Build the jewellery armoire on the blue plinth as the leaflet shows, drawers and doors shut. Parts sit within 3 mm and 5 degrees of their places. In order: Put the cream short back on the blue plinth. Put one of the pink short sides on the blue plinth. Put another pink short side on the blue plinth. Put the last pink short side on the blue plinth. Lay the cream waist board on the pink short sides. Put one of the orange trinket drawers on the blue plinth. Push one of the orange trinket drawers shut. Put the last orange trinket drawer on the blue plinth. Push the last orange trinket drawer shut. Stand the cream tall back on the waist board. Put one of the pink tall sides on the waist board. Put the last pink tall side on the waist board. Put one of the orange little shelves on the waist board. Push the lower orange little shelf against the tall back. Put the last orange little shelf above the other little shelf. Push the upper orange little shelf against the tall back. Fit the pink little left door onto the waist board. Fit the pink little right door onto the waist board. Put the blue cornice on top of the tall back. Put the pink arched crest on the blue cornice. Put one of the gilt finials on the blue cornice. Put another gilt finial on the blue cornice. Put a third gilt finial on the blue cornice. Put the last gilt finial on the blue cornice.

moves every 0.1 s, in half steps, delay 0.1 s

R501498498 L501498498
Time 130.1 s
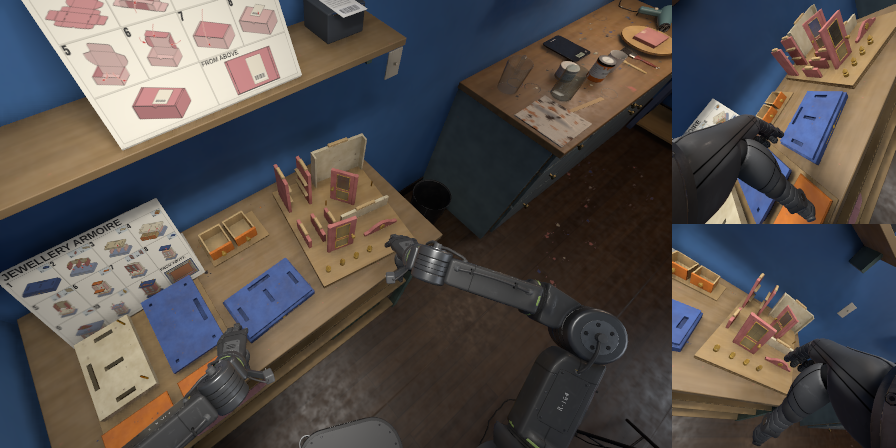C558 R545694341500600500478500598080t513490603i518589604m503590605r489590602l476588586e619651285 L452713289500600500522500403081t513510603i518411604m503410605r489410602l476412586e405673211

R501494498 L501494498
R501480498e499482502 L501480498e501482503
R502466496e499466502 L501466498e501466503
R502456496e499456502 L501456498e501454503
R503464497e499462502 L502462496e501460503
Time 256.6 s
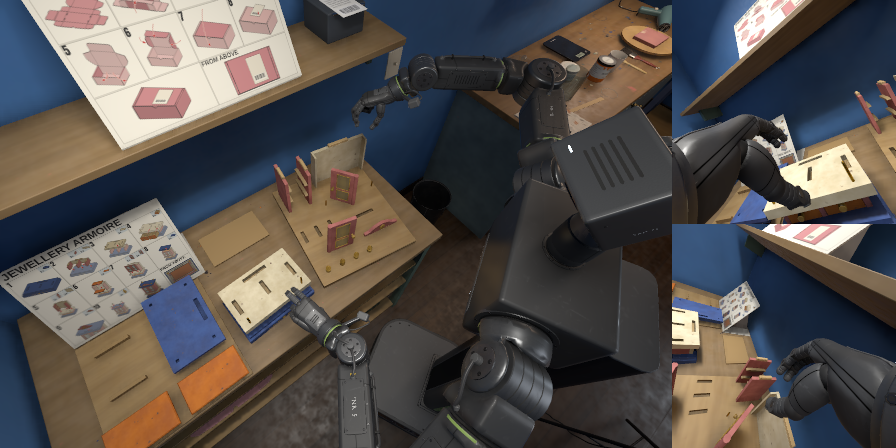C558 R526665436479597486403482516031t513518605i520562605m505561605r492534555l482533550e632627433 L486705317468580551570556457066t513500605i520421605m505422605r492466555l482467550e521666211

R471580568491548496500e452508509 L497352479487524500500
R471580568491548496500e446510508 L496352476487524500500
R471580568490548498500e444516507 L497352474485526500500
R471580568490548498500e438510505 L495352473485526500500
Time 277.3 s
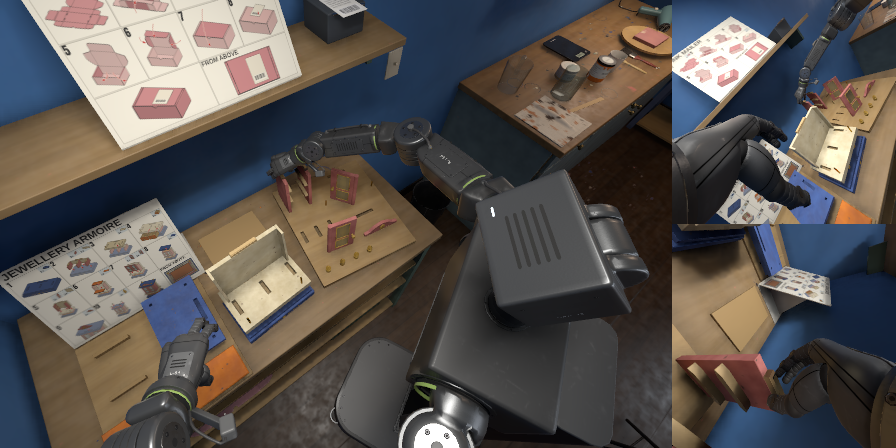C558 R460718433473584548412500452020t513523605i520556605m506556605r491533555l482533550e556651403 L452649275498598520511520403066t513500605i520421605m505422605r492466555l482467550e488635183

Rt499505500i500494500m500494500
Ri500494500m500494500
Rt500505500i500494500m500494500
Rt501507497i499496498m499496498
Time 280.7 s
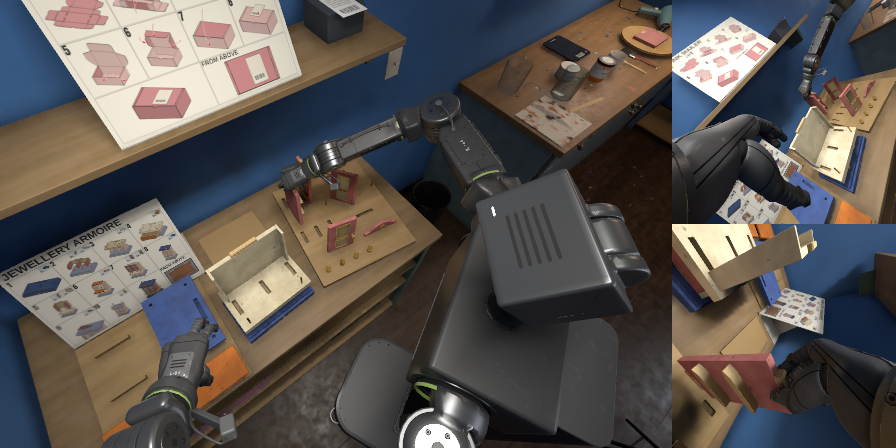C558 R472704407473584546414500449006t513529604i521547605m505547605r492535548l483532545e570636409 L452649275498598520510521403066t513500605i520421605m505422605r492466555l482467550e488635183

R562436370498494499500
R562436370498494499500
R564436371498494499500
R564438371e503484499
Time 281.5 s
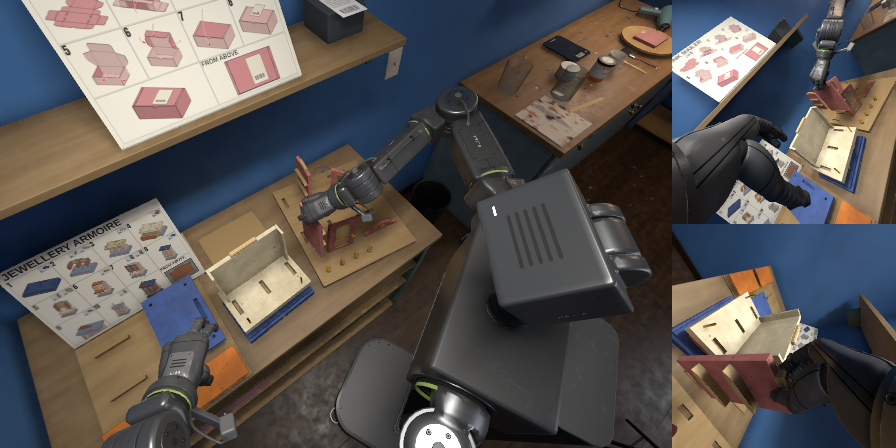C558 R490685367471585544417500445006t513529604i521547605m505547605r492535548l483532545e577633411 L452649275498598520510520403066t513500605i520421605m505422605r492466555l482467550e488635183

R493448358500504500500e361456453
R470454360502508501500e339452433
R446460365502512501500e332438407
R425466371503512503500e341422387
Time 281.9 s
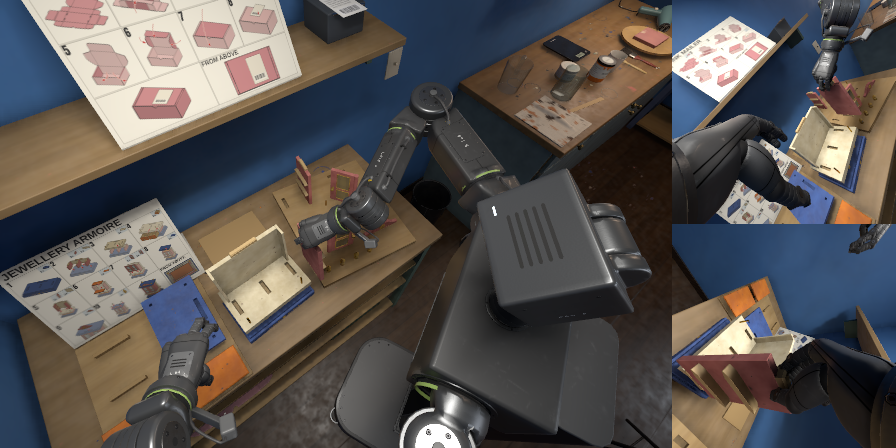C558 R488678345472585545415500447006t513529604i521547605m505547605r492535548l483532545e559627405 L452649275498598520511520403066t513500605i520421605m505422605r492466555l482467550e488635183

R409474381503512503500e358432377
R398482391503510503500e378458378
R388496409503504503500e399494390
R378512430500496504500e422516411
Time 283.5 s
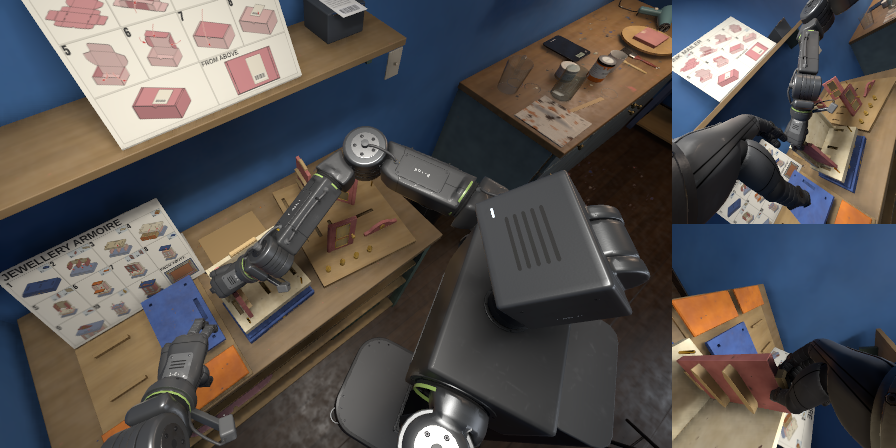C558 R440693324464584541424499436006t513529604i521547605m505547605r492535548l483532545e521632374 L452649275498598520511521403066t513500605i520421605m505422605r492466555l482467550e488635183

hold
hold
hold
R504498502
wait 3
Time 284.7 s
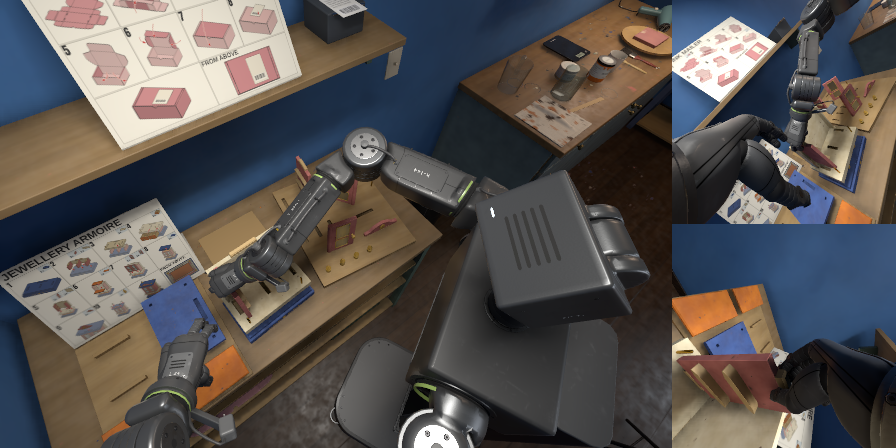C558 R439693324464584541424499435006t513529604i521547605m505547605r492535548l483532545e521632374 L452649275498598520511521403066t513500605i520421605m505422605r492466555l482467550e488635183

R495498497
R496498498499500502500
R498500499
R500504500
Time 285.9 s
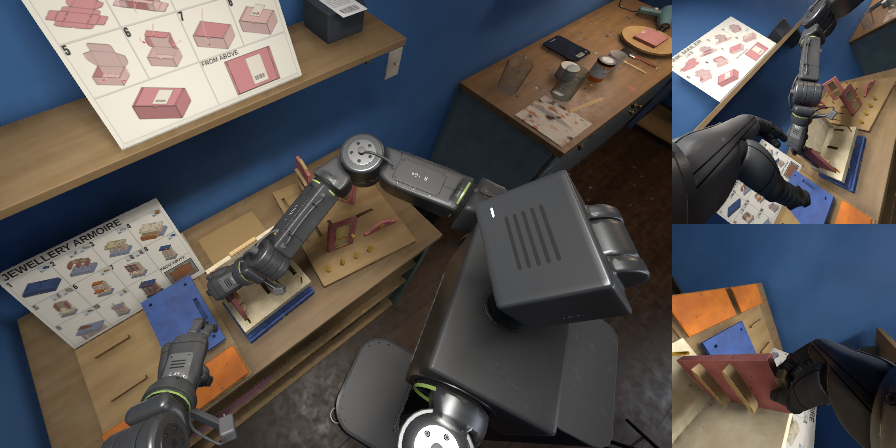C558 R437697323463583541424497436006t513529604i521547605m505547605r492535548l483532545e520635372 L452649275498598520511521403066t513500605i520421605m505422605r492466555l482467550e488635183

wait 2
Rt502519492i498491496m499491495l500500501
Rt501500500i500499500m500499500l500500501
Rt500499500i500501500m500501500l501500500
R504500502t500499500i500502500m501502500l501500500
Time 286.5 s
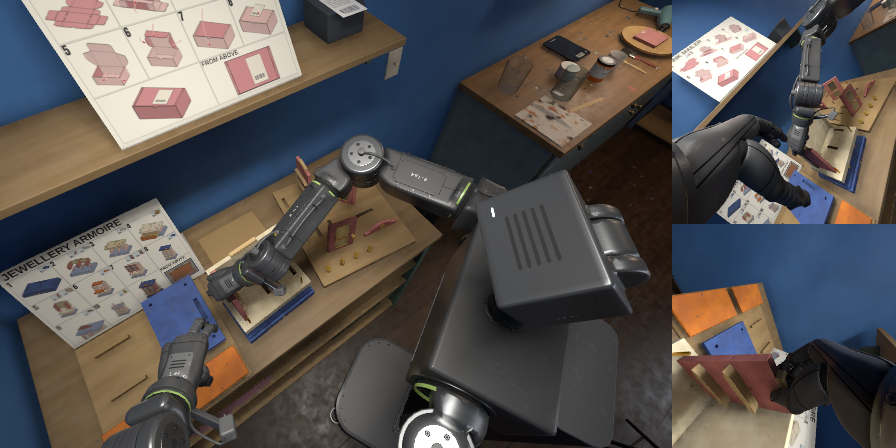C558 R437697323463583541424497436007t512527604i522547605m505548605r492535548l483532545e520636372 L452649275498598520511521403066t513500605i520421605m505422605r492466555l482467550e488635183

Rt500499500i500502500m500502500
Rt500498500i500503500m500503500
Rt501493500i499509500m500508500r500500502l500500501
Rt500491500i499512500m500511500r500501504
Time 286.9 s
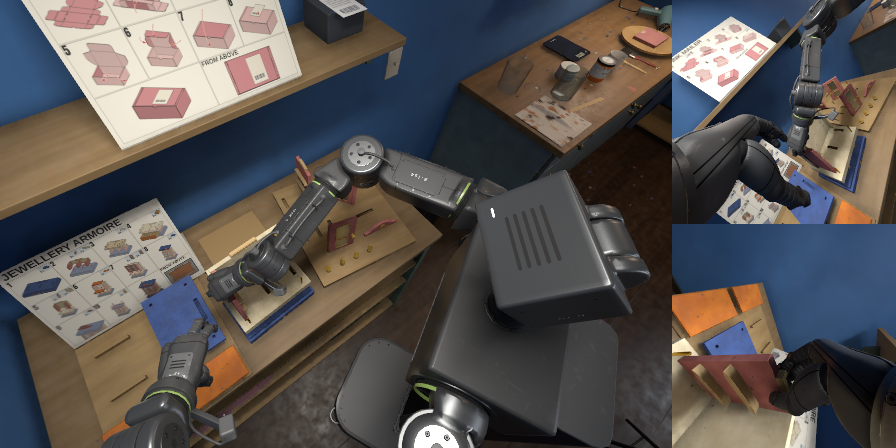C558 R437697323463583541424497436012t512525604i522550605m505550605r492535548l483532545e520636372 L452649275498598520511521403066t513500605i520421605m505422605r492466555l482467550e488635183

Rt500493500r500499505l500501503
Ri499505500r500500502l500500503
Rr500500502l500500502
Rr500500502l500500501
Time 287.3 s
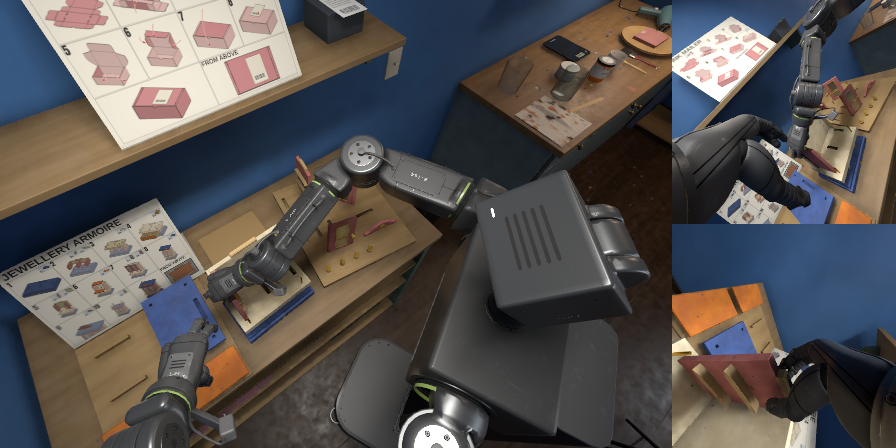C558 R437697323463583541424497436031t512517604i520561605m505561605r492534553l483532548e520636372 L452649275498598520511521403066t513500605i520421605m505422605r492466555l482467550e488635183

R504482502
R504454502l500501501e502464501
R509430519500502500500r500500501
R521418549
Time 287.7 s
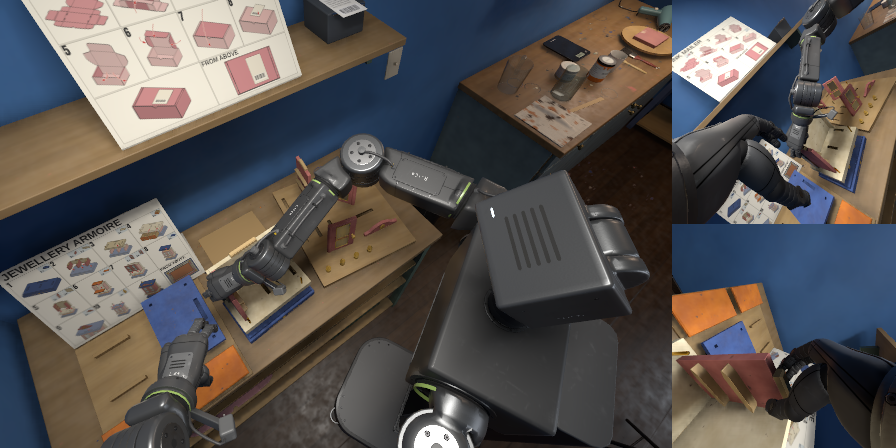C558 R437695324463583541424497436032t512517604i520562605m505561605r492534554l482532549e521634372 L452649275498598520511521403066t513500605i520421605m505422605r492466555l482467550e488635183

R533430586500504500500
R544454615500506500500
R549478633501506498500e572476584
R551492642501508498500e577484582
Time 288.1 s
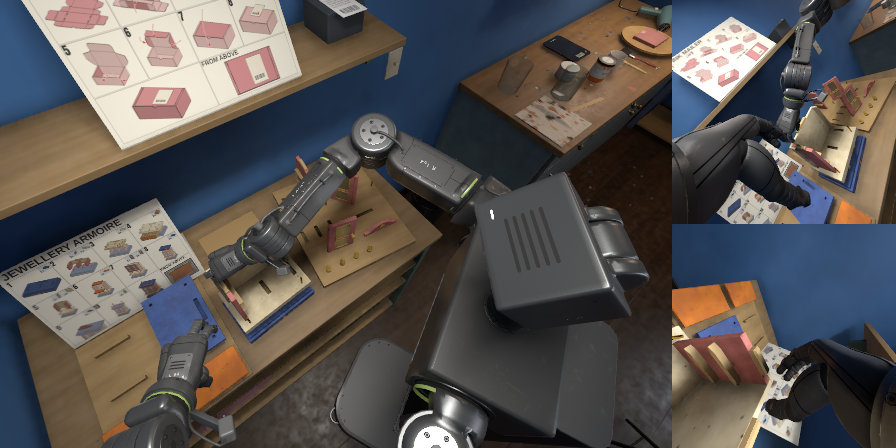C558 R441684333463583541423497437032t512516604i520562605m505561605r492534555l482533550e527627381 L452649275498598521511521403066t513500605i520421605m505422605r492466555l482467550e488635183

R552498645501508498500e583486578
R553500643501508498500e586490572
R555502644501508498500e588496567
R555506644501508498500e589500561
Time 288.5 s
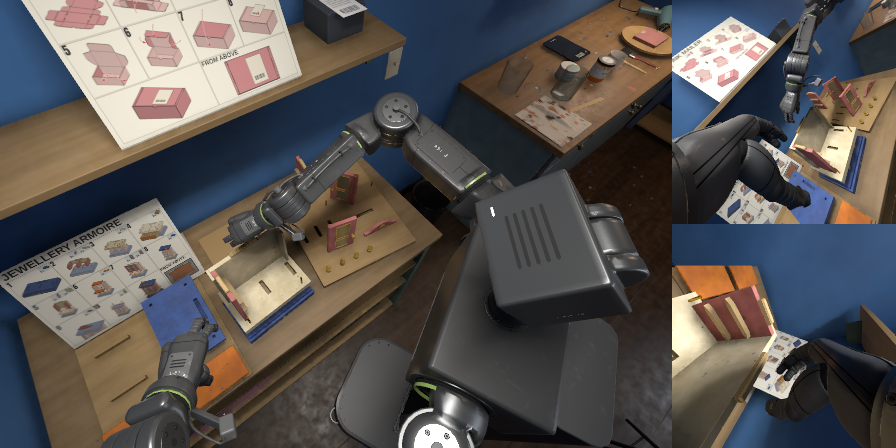C558 R448684356465583543420498440032t512516604i520562605m505561605r492534555l482533550e539624394 L452649275498598521510521403066t513500605i520421605m505422605r492466555l482467550e488635183

R554512646e584502552
R552518645501508498500e581502544
R553526643e574504536
R552532641501508498500e570506530
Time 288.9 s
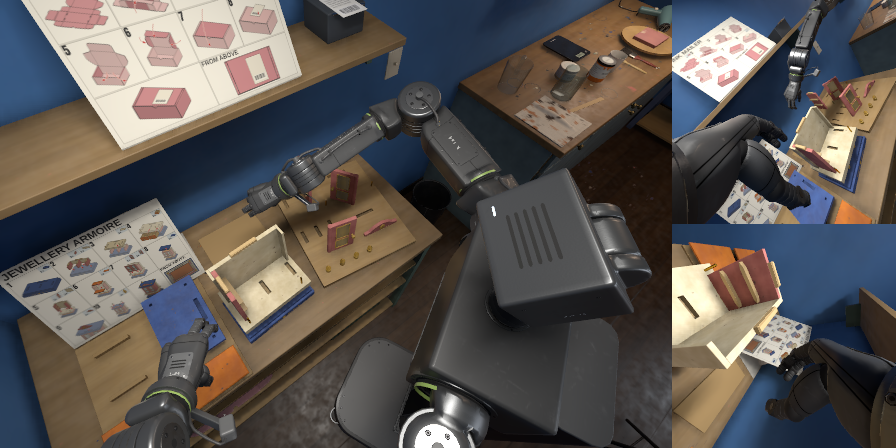C558 R456685378467584544418498443032t512516604i520562605m505561605r492534555l482533550e553624403 L452649275498598521511521403066t513500605i520421605m505422605r492466555l482467550e489635183

R550538640500508500500e559512525
R551544638500508500500
R549548637500508500500e549526518
R550552635501506498500e542532515
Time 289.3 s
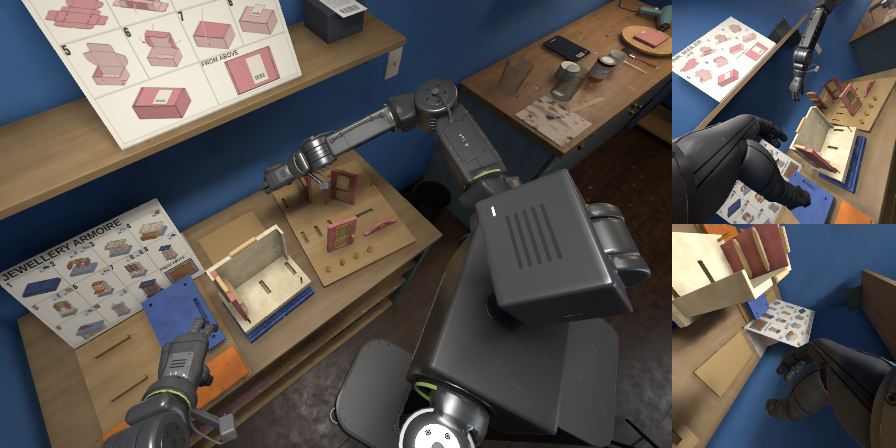C558 R464691400470584545416499446032t512516604i520562605m505561605r492534555l482533550e564626407 L452649275498598521511521403066t513500605i520421605m505422605r492466555l482467550e488635183

R550556635501508498500e538546513
R550556635
R549554633503506499500
R548552630503506499500
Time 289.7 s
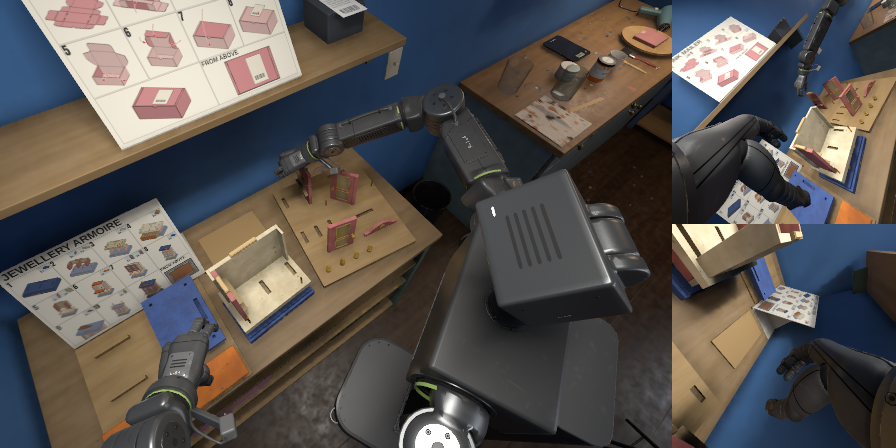C558 R471700421472584546414500449032t512516604i520562605m505561605r492534555l482533550e571632409 L452649275498598520511521403066t513500605i520421605m505422605r492466555l482467550e488635183

R542552614502506501500
R533552586
R525546556
R513528528502502501500
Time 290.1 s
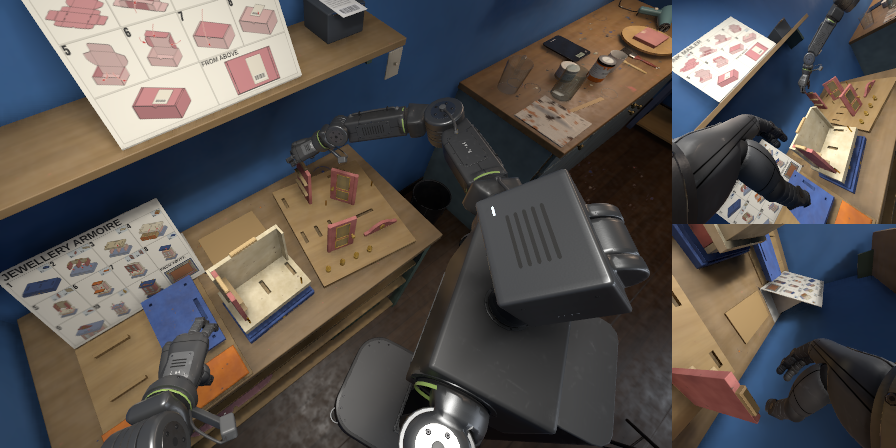C558 R478708440474584547413500452032t512516604i520562605m505561605r492534555l482533550e574642410 L452649275498598520511521403066t513500605i520421605m505422605r492466555l482467550e488635183

R508514512
hold
hold
hold
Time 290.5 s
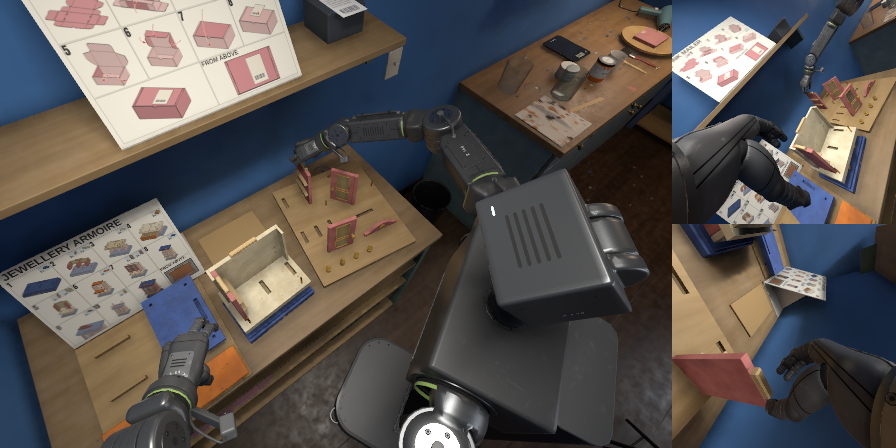C558 R479712444474584548412500452032t512516604i520562605m505561605r492534555l482533550e574645410 L452649275498598520511520403066t513500605i520421605m505422605r492466555l482467550e488635183

hold
hold
R502498496
R500496496
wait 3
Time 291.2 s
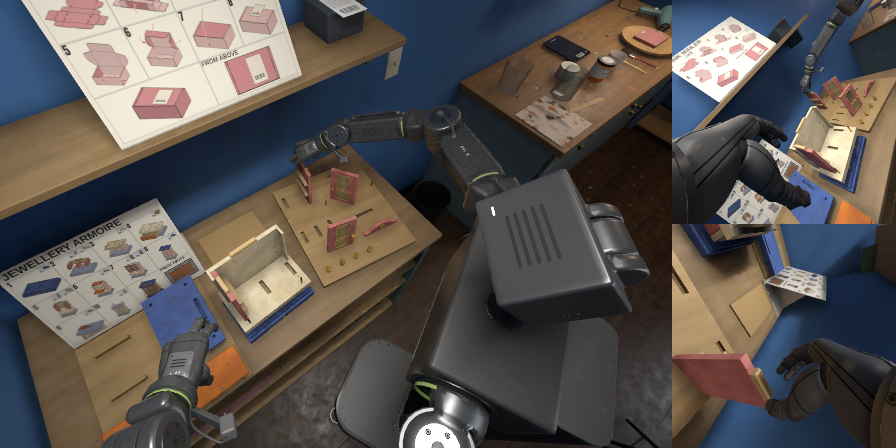C558 R479712443474584548412500452032t512516604i520562605m505561605r492534555l482533550e573645409 L452649275498598520511520403066t513500605i520421605m505422605r492466555l482467550e488635183

hold
R503518499t500505500i500495500m500495500
R503538499
R503552499t500505500i500495500m500494500
R502550496t500504500i500495500m500494500
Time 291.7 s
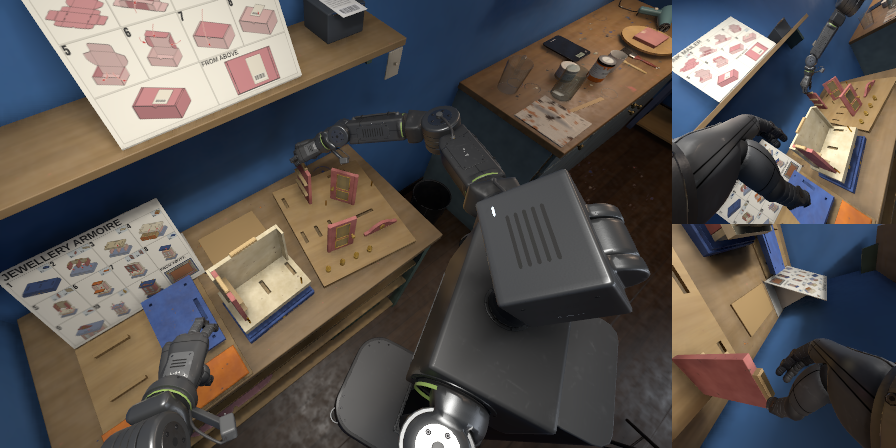C558 R479714443474584548412500452025t512520604i520558605m505558606r492534555l482533550e573646409 L452649275498598520511520403066t513500605i520421605m505422605r492466555l482467550e488635183

R502536496t500504500i500495500m500494500
Rt500504500i500495500m500494500
Rt500504500i500495500m500494500
R503500499t500505500i500495500m500494500
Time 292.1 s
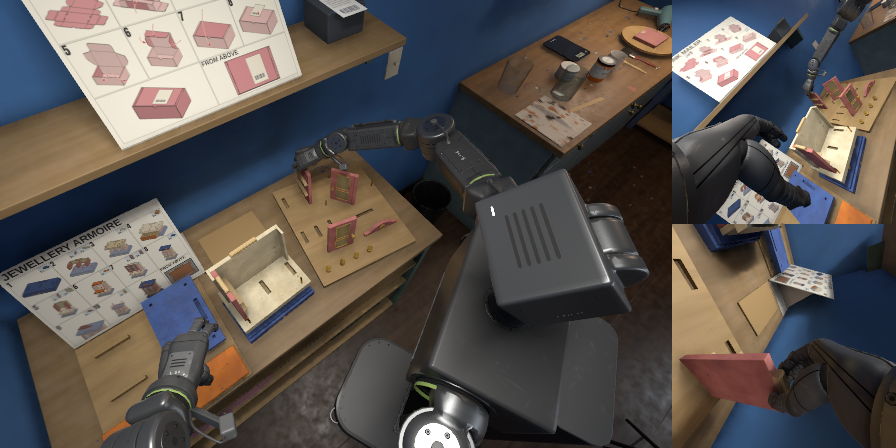C558 R479720443474584548412500452014t513524605i520552605m505551606r492534555l482533550e571651408 L452649275498598520511520403066t513500605i520421605m505422605r492466555l482467550e488635183

Rt500505500i500494500m500494500
Rt500500499i500494500m500500499
Rt500504499i500498499m500497498
Rt502518494i498493497m499491495r500500499l500500499
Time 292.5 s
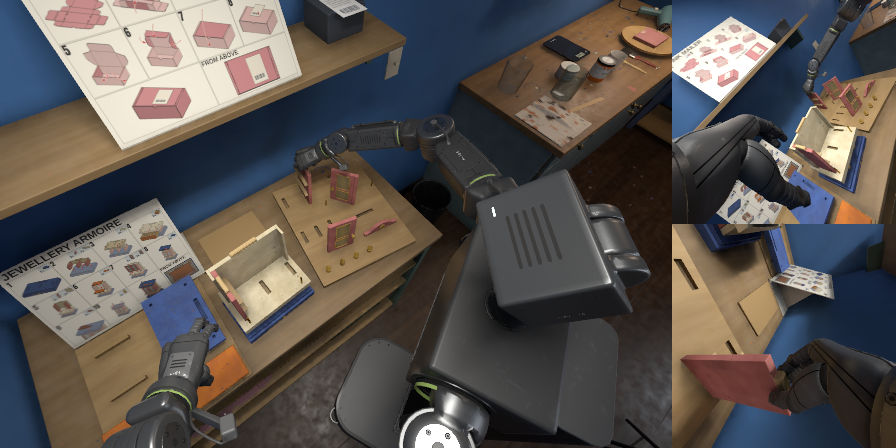C558 R479720443474584548412500452009t512525605i520547606m505547607r492534555l482533550e571651408 L452649275498598520511521403066t513500605i520421605m505422605r492466555l482467550e488635183

Rt504532486i497488493m499485492r500500497l500500498
Rt505539479i496483491m499481489
Rt505537479l501500498
Rr499500498l501501498
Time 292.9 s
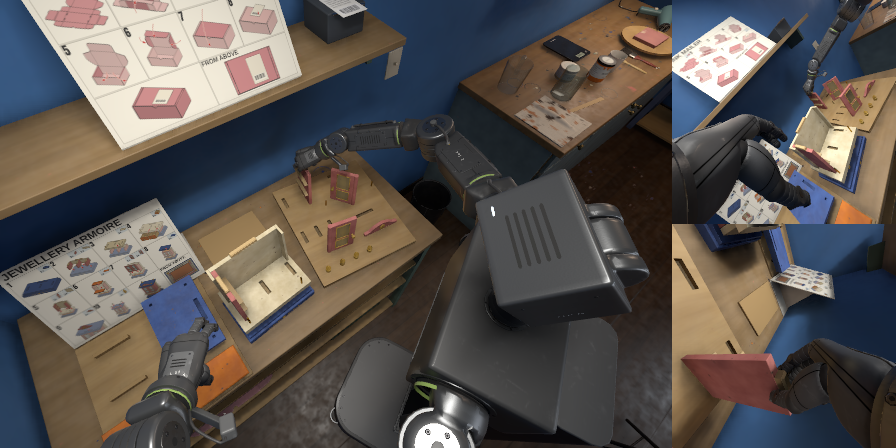C558 R479721443474584548412500452006t512528604i520547605m504546605r492534552l482533548e571651408 L452649275498598520511520403066t513500605i520421605m505422605r492466555l482467550e488635183

Rt505536480r499500498
Ri496482491r500500498l500500498
hold
Rm499481489r500500498l500500498
Rl501499500
hold
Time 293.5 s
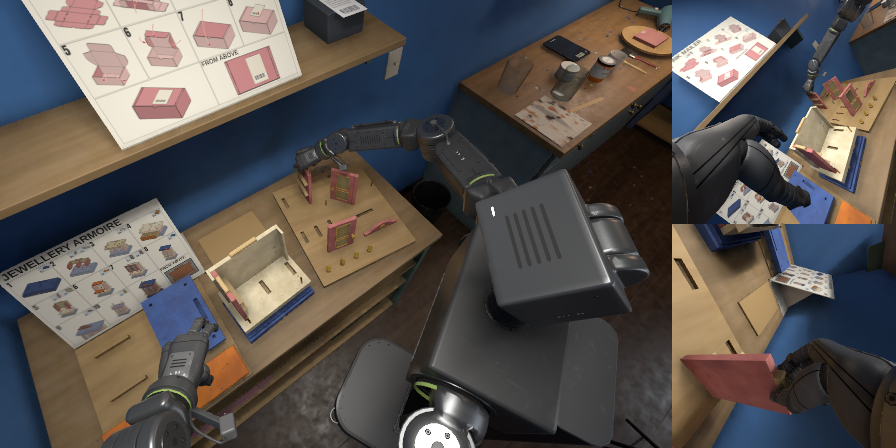C558 R479721443474584548412500452006t513528604i521546605m505546606r492534550l482533545e571651408 L452649275498598520511520403066t513500605i520421605m505422605r492466555l482467550e488635183

hold
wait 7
R503478495500498500500
R504458486e507462508
R507442457500496500500
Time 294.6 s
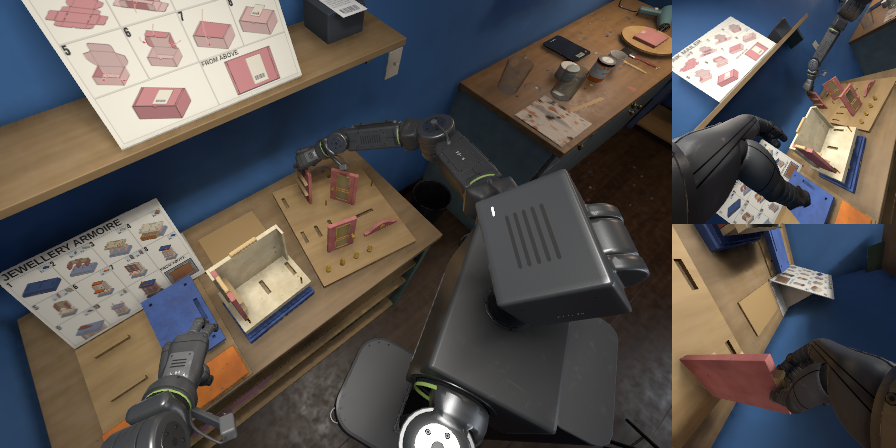C558 R479720443474584548412500452006t513528604i522546605m506546606r492534549l483532545e572651408 L452649275498598520511520403066t513500605i520421605m505422605r492466555l482467550e488635183

R512438422500494500500
R516438389500490500500e529418513
R521440369500490500500e533432511
R521440360498488499500
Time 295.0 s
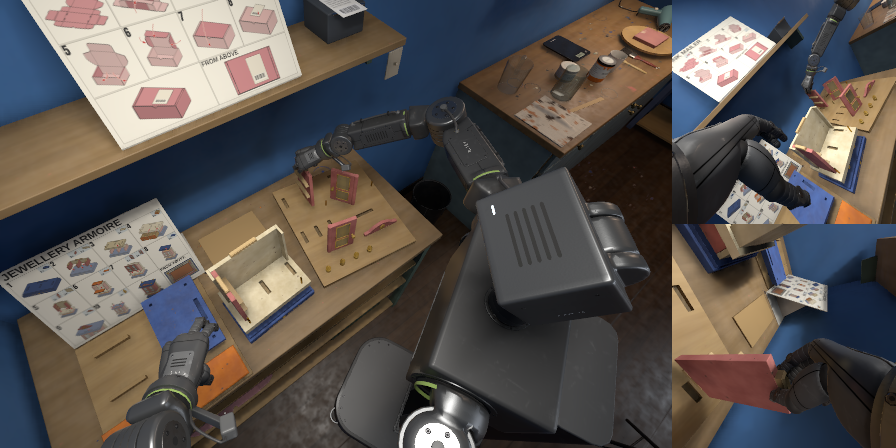C558 R480710432472583548414500449006t513528604i522546605m506547606r492534549l483532545e575640410 L452649275498598520510520403066t513500605i520421605m505422605r492466555l482467550e489635183

R520438357498488499500
R520436357500488500500
R520436357500488500500
R520436357500488500500
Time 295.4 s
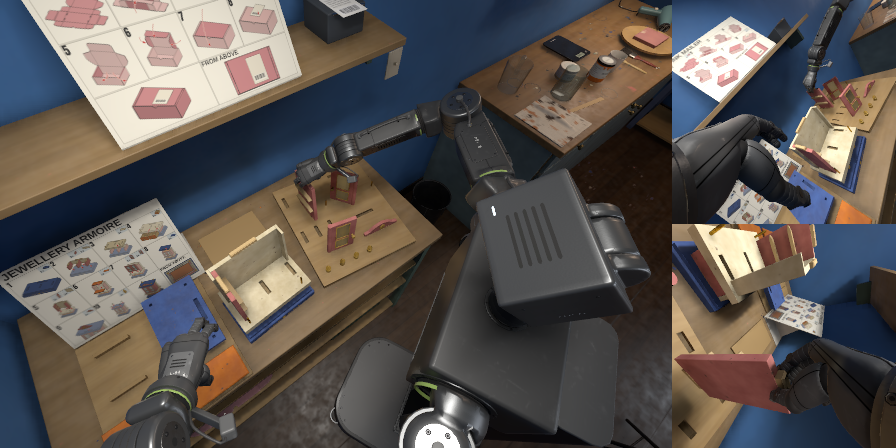C558 R483701410470584545417501444006t513528604i522546605m506547606r492534549l483532545e582634411 L452649275498598520510520403066t513500605i520421605m505422605r492466555l482467550e488635183

R519436359500488500500
R519436359500488500500
R517436358500488500500e477484498
R517436358500488500500e466478497
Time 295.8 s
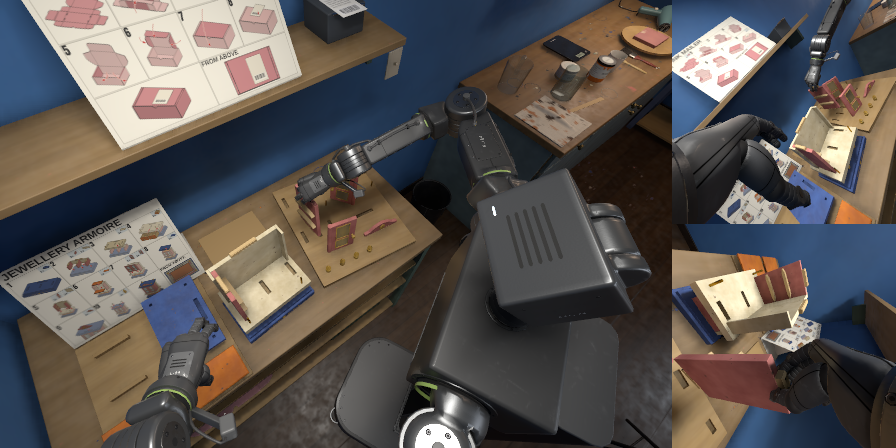C558 R485692388467584544421501439006t513528604i522546605m506547606r492534549l483532545e584633411 L452649275498598520510520403066t513500605i520421605m505422605r492466555l482467550e488635183

R519436359500488500500e452476493
R519436359500490500500e439474489
R514436361500492500500e423472485
R500436366498498499500e402468474
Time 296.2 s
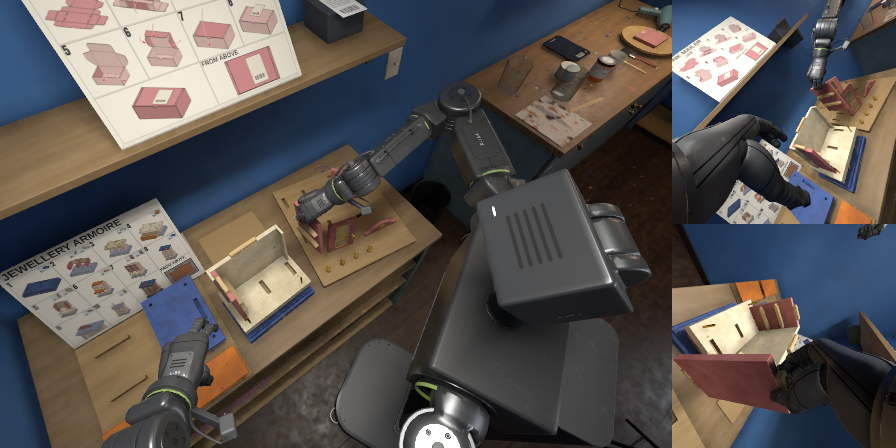C558 R487682366464584542425501434006t513528604i522546605m506547606r492534549l483532545e578630411 L452649275498598520511520403066t513500605i520421605m505422605r492466555l482467550e488635183

R482446377498502499500e388466466
R450486409498504499500e384486460
R421530446e395512460
R410568485499502502500e417536466
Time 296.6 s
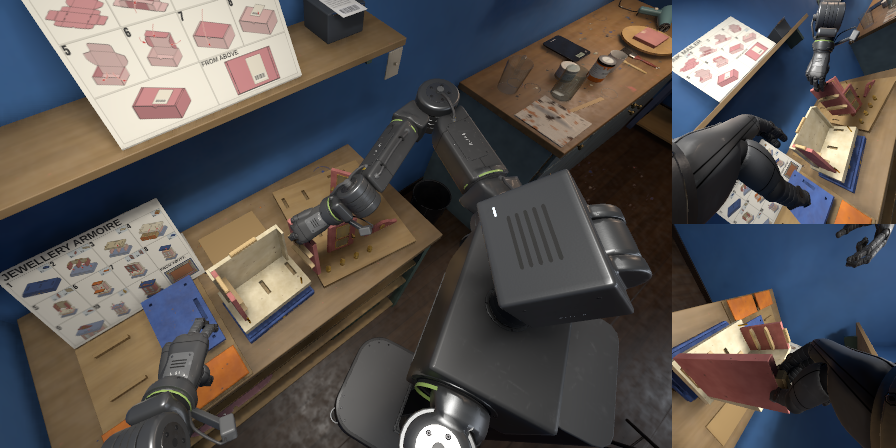C558 R483676349465584542424501435006t513528604i522546605m506547606r492534549l483532545e562625406 L452649275498598520511520403066t513500605i520421605m505422605r492466555l482467550e488635183

R419586509
R450584523
R483572527
R501548522
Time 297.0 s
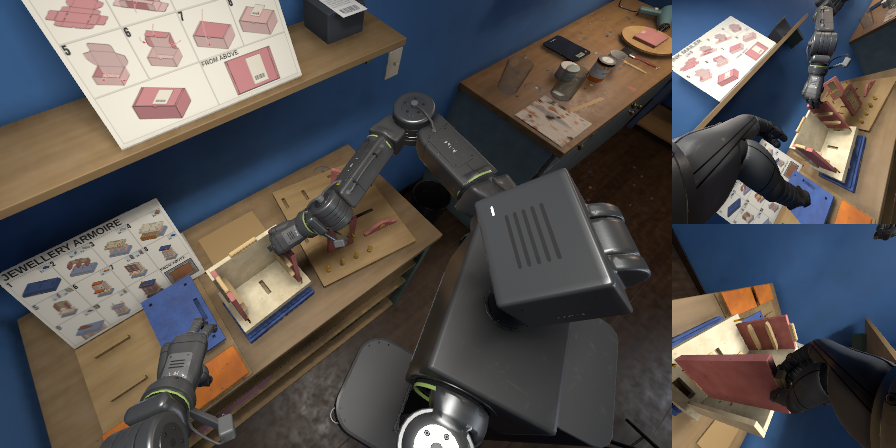C558 R471688349466584542424501435006t513528604i522546605m506547606r492534549l483532545e551631402 L451650275498598520511520403066t513500605i520421605m505422605r492466555l482467550e488634183

hold
R506510507500500500500
hold
hold
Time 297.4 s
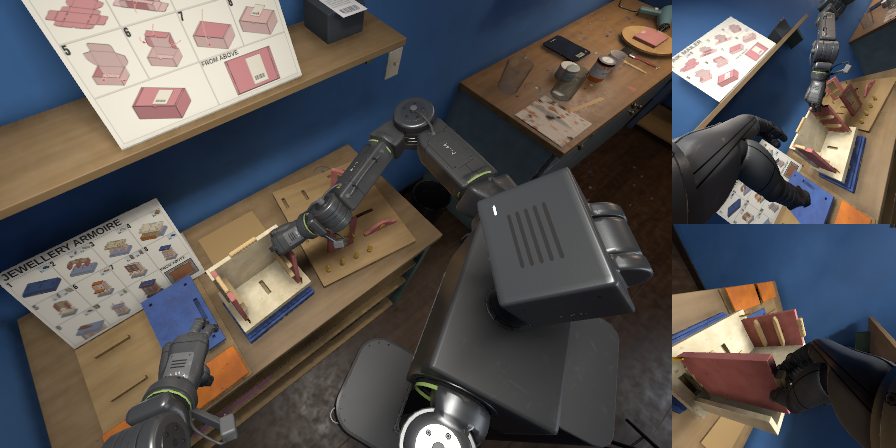C558 R471692351465584542424500435005t513528604i522546605m506546606r492534549l483532545e552635403 L452649275498598520511521403066t513500605i520421605m505422605r492466555l482467550e489634183

hold
hold
R504498500
R506498501
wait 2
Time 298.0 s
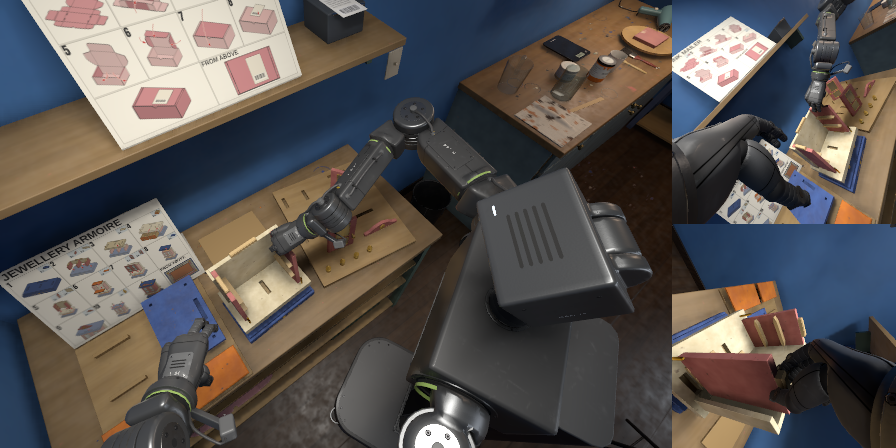C558 R471693351465584542424501435005t513528604i522546605m506546606r492534549l483532545e552635403 L452649275498598520511521403066t513500605i520421605m505422605r492466555l482467550e489634183

hold
R504498502504500502500
R503498503506500505500
hold
R502498501
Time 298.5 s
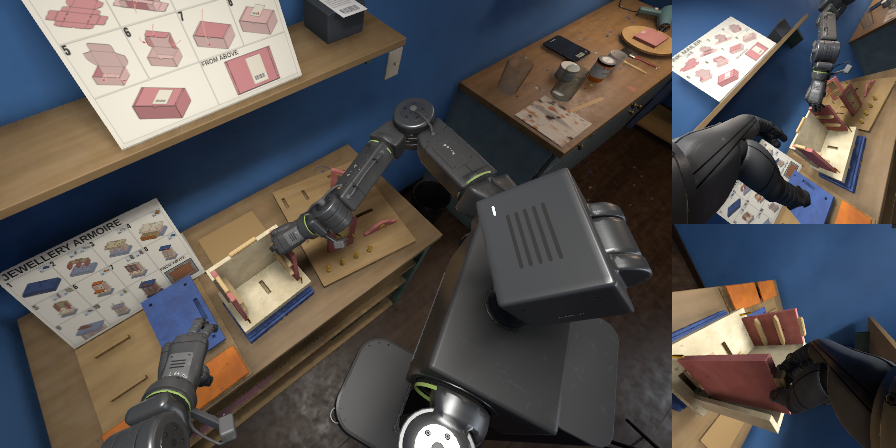C558 R471693351464583543424501435005t513528604i522546605m506547606r492534549l483532545e552635403 L452649275498598520511521403066t513500605i520421605m505422605r492466555l482467550e489634183

hold
hold
hold
R504498500498500504500
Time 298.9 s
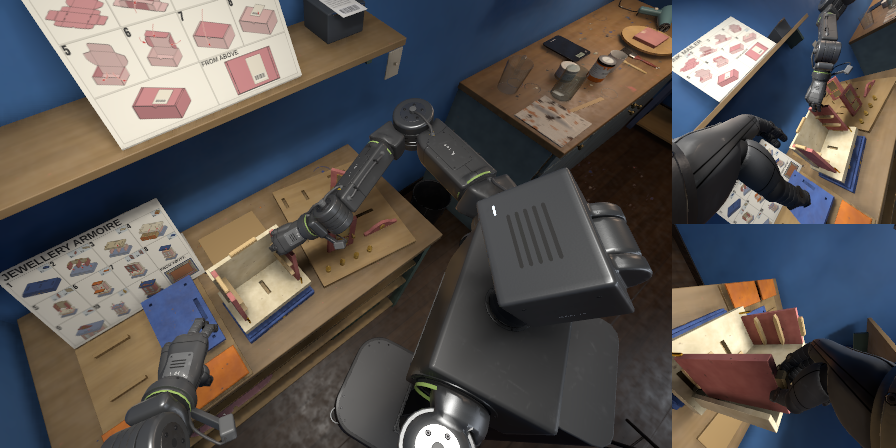C558 R471693352463582544424501435005t513528604i522546605m506547606r492534549l483532545e552636403 L452649275498598520511521403066t513500605i520421605m505422605r492466555l482467550e489634183

R505498498497500507500
hold
R504498500499500506500
hold
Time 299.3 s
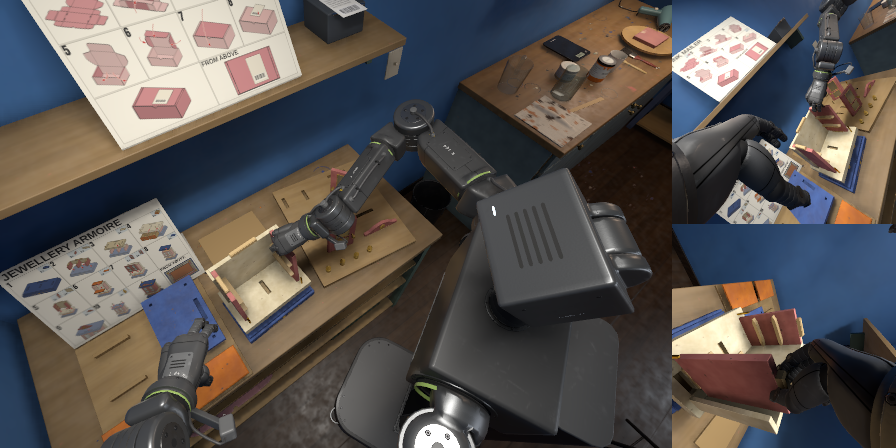C558 R471693351461582543424498435005t513528604i522546605m506547606r492534549l483532545e553637403 L452649275498598520511521403066t513500605i520421605m505422605r492466555l482467550e489634183

hold
hold
hold
hold
R506498505
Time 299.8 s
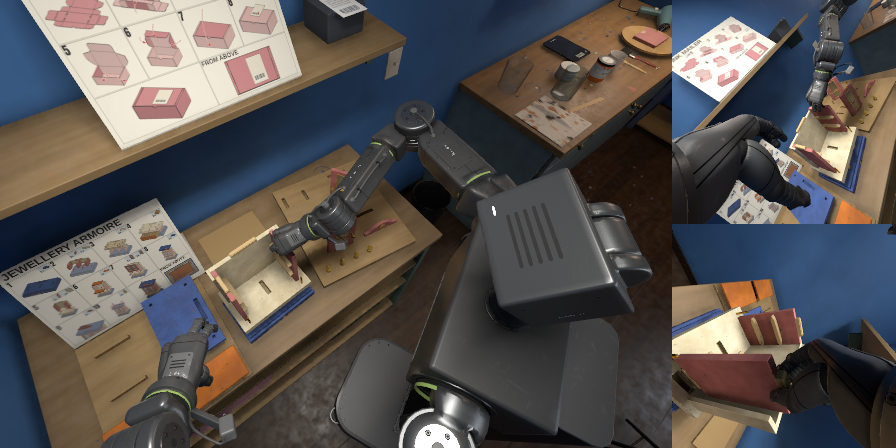C558 R471692351460581543424497435005t513528604i522546605m506547606r492534549l483532545e553637403 L452649275498598520511521403066t513500605i520421605m505422605r492466555l482467550e489634183

R509500509498502499500
R510500511
R510502511
R508502510
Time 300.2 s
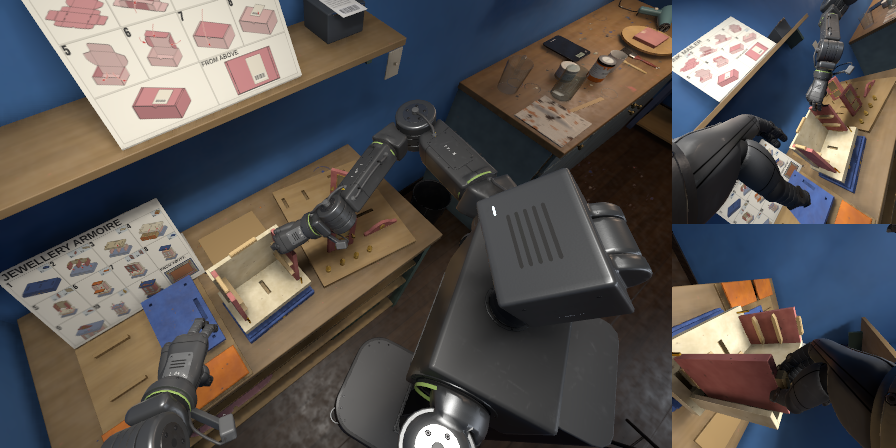C558 R472693352461581543423497436005t513528604i522546605m506547606r492534549l483532545e554637404 L452649275498598520511521403066t513500605i520421605m505422605r492466555l482467550e489634183

R508502510
R507504508
R506506505
R505508503
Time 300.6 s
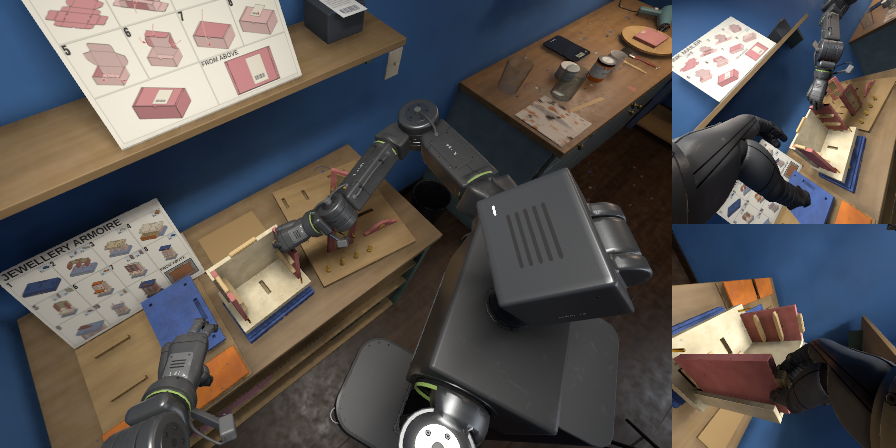C558 R473693354461581543423497436005t513528604i522546605m506547606r492534549l483532545e555638404 L452649275498598520511521403066t513500605i520421605m505422605r492466555l482467550e489634183

R504510500
R504510500
R503512499
R504512500
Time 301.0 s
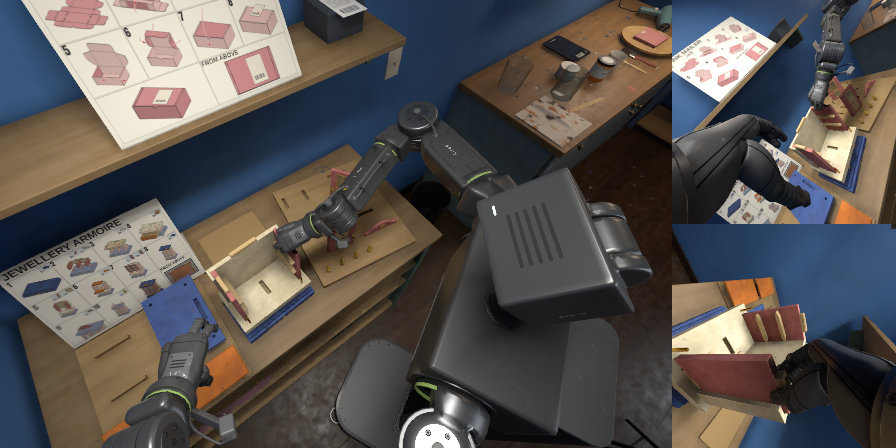C558 R473695354461581543423497436005t513528604i522546605m506547606r492534549l483532545e556639404 L452649275498598520511521403066t513500605i520421605m505422605r492466555l482467550e489634183

R504510500
R504506500
hold
hold
